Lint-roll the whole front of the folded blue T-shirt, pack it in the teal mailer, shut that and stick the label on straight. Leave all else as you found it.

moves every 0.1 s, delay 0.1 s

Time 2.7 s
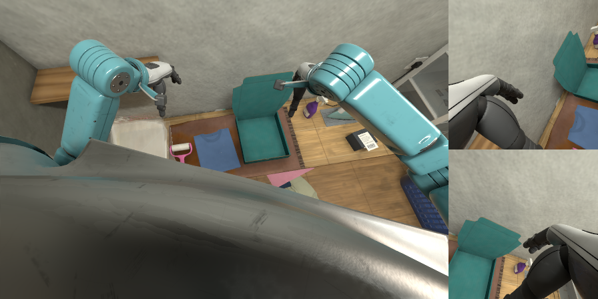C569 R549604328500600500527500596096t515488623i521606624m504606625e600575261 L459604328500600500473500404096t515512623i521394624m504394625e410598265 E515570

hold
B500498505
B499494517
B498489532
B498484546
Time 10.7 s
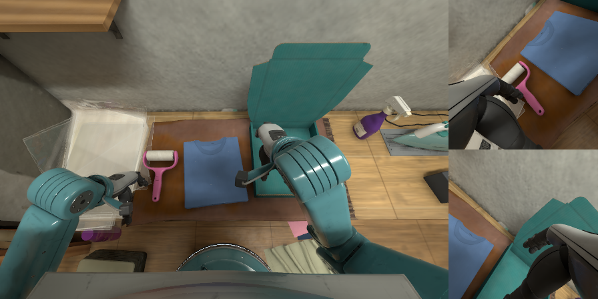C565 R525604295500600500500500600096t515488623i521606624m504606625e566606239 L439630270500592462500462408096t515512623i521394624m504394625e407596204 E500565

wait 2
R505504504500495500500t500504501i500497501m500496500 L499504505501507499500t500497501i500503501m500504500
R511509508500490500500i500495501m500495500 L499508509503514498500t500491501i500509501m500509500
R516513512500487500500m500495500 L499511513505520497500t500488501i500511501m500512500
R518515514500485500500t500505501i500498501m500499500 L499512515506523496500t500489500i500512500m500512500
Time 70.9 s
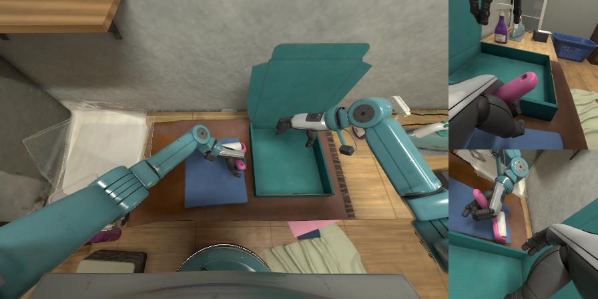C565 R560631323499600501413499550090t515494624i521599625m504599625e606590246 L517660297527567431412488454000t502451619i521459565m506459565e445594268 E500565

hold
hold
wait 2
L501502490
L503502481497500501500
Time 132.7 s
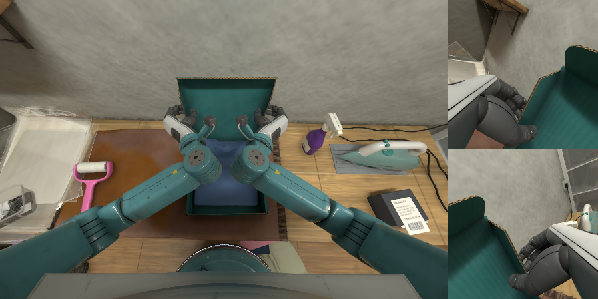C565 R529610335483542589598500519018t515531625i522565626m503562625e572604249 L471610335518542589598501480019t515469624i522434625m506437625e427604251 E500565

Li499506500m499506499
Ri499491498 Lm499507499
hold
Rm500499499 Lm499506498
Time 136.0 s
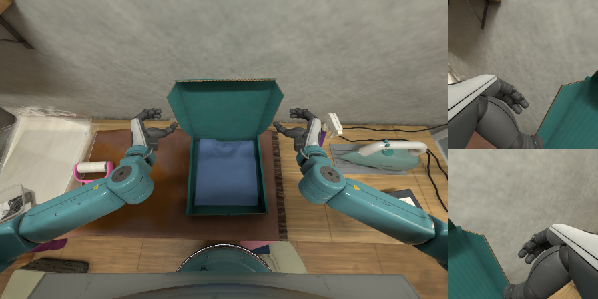C565 R546610327452551571579490561061t515509625i521585625m504585625e611587240 L455610327549552570578510438061t515491624i521415626m504415625e388588242 E500565

R513496506496491474500t500482499i500518500m500517500 L487496504496508525500t501515501i500483500m500483500e486482514
R514496507496490474500t500484498m500516500 L487496504495508526500t501516499i500488499m500484500e488483513
R514496507496490474500i500507499 L487496503495508526500t500510498i500491498e490484512
R513497506495491474500i500504499 L487497503495508527500
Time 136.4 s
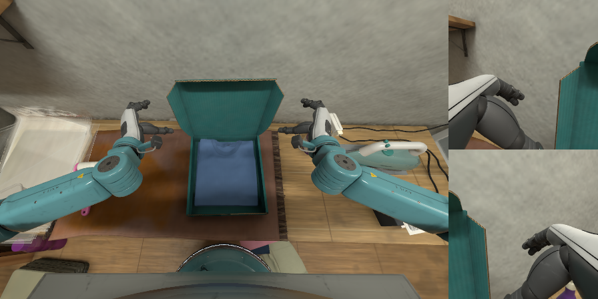C565 R553609330466571562560466572096t515489623i522603625m504605625e616579245 L448609328533572561562533429096t515510624i521399626m504395626e383580248 E500565

R511497506495491474500 L488497504495509527500
R510496506496491473500e506485513 L490497505495509526500
R509497507496490473500 L491496505495508526500
R508497508496490474500 L492497505495508526500
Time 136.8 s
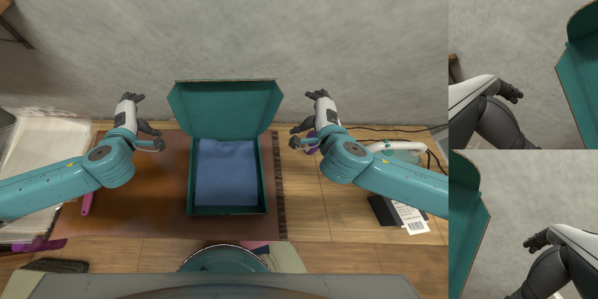C565 R557608332487583554537453580096t515487623i522606624m504606625e618574249 L443608330512583554539546420096t515512623i522394624m504394625e381576251 E500565

R508497508495488478500 L493497507495511522500
R508496509495483484500 L493497508494516516500
R507496510494478489500 L492496509493522510500
R507496512492475494500 L492495511492525506500e478462496
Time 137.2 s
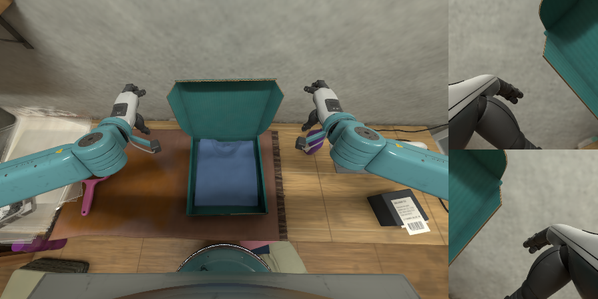C565 R561607335501588547504453588096t515487623i522606624m504606625e621568252 L440607332497588547508547412096t515512623i521394624m504394625e379571254 E500565

R505495513491474497500 L494495512491526503500e481462497
R503495513491473497500 L497495513491527502500
R501495512492474498500 L498494512492526501500
R500495512493478499500 L499495511493522501500
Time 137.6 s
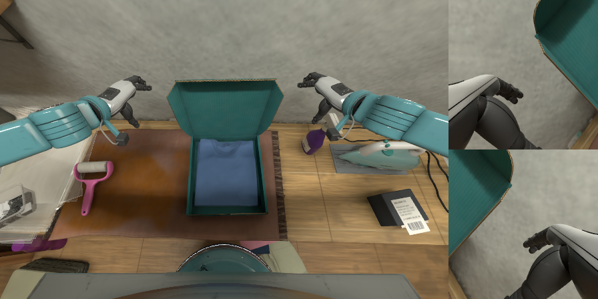C565 R563606340492594534466466588096t515487623i522606624m504606625e626555252 L438606337507594534470535411096t515512623i521394624m504394625e372556254 E500565

R499495511494480498500e498475518 L501495510493520501500
R498496509494481498500 L502496510494519502500
R498496509494482498500e493487519 L503497509494518502500
R496497509494482498500e491500517 L504498508494518502500
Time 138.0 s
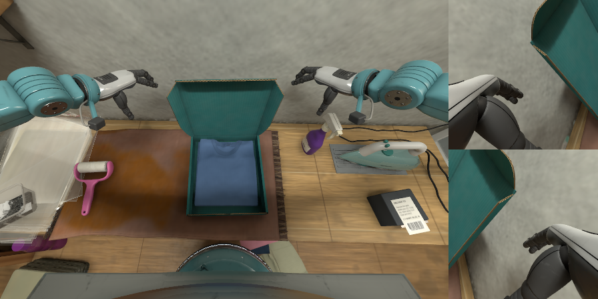C565 R562604344486597522441474577096t515487623i522606624m504606625e626545260 L438604341512597522444525421096t515512623i521394624m504394625e371548258 E500565

R491497509497480500500e489509517 L507497510497520499500
R486496510501477504500 L512496512501523496500
R482497512503475507500 L517497513503525494500e516521518
R477497512504474508500 L522497513504526492500
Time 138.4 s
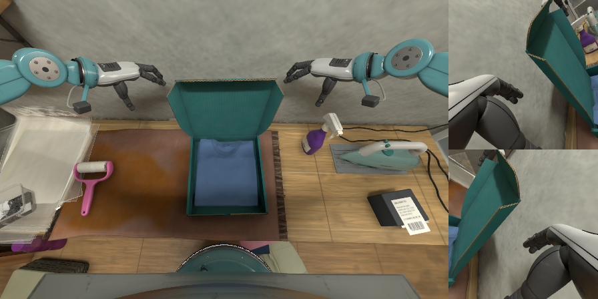C565 R558603348479597514421475555096t515487623i522606624m504606625e621548267 L442603346520597515423525441096t515512623i521394624m504394625e375546266 E500565

R476498510504475508500 L523499511504525492500
R479499508504479506500 L521498510504521493500
R486499506503486504500 L514499506503514496500
R494499503501494502500 L506500502502507498500
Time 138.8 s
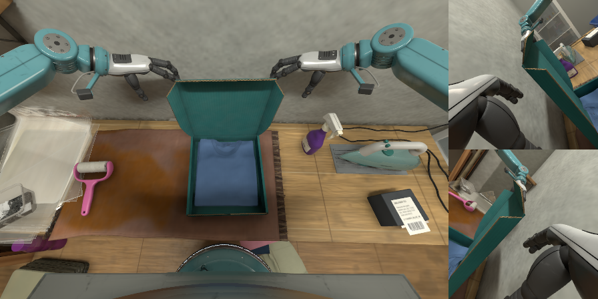C565 R547602352464593509410463523096t515487623i522606624m504606625e608557279 L453602350535593510411537472096t515512623i521394624m504394625e386557276 E500565

hold
R500500500500500500500
hold
hold
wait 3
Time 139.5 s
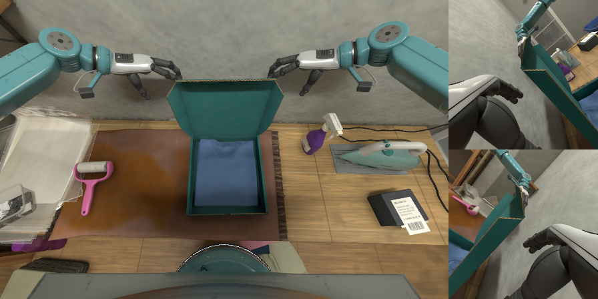C565 R547602353463593509410462522096t515487623i522606624m504606625e608557279 L453602350536593510411538474096t515512623i521394624m504394625e387558277 E500565

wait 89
R491502497500499501500 L509501498500501499500
R482504494501498503500 L519503496501502497500
R476505490501497504500 L526506493501503496500
R476506486501497505500 L527507489501504495500
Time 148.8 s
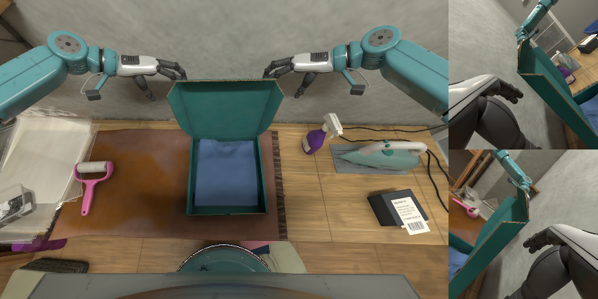C565 R542603351461592509411460520096t515487623i522606624m504606625e607558279 L458603349539592510412540476096t515512623i521394624m504394625e388559277 E500565

R482506479501500504500e509505489 L521506480501501497500e495504492
R489505471500503501500 L513505472501497499500e483498483
R495504466500505500500 L507503467500495499500e479496479
R497506466500504500500 L504506466500496499500
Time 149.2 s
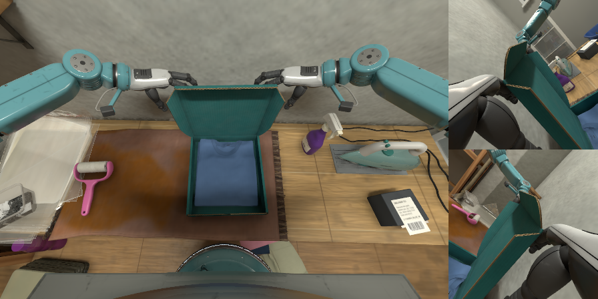C565 R535605339458590511413456522096t515487623i522606624m504606625e613560272 L466605338542590512414544475096t515512623i521394624m504393625e384561272 E500565

R498507466500503501500 L503507466500497500500
R498508466500502501500 L503508467500498500500
R499509467500502500500i499500500 L504509467500498500500
R498510468500502500500 L503510467500498500500
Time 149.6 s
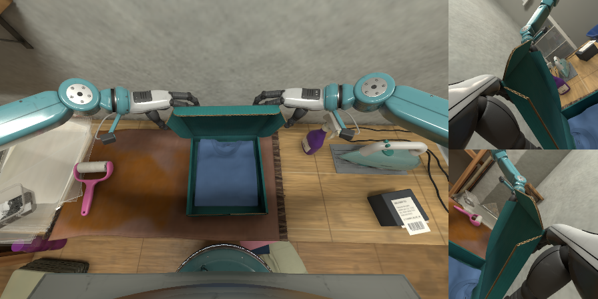C565 R534608326458590512414456525096t515487623i522606624m504606625e619559264 L468608325542590514415544472096t515512623i521394624m504394625e379560265 E500565

R498512468e510496484 L503512468
R498514469i500499500 L504514470
R498513474 L504513474e495498492
R498511479 L503511478
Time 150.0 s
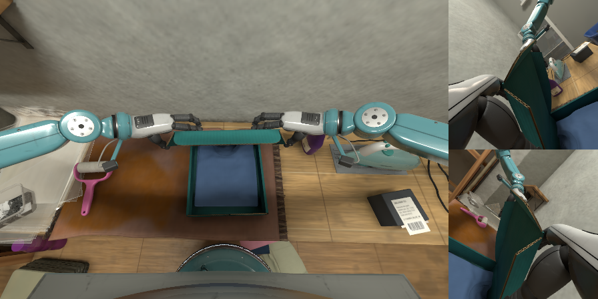C565 R533614312458590513414456526096t515487623i520605624m504606625e624558255 L469614310541590515415544471096t515512623i521394624m504394625e374559258 E500565

R499506488 L502506488i500501500
R499502495i501501500
hold
R500500500 L500500500
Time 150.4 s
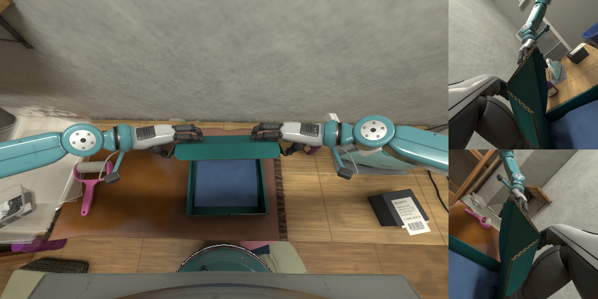C565 R533615308458590513414456526096t515487623i521606624m504606625e625559254 L470615307541590515415544471096t515512623i521395624m504394625e374558257 E500565

hold
hold
hold
Ri501499500 Li501500500
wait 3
Ri501499500 Li500501500
Ri500497500 Li500502500
Ri500496501 Li500503501
Ri500494502 Li500505502
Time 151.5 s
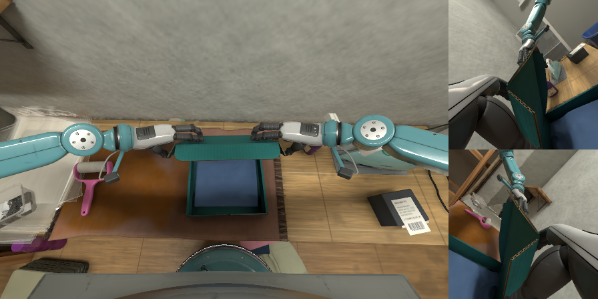C565 R533615308458590513414456526096t515487623i521604624m504606625e625559254 L470615307541590515415544471096t515512623i521396624m504394625e374558257 E500565

Ri500492503 Li500505502
Ri500492502 Li500506501
Li500503501
Li500495499
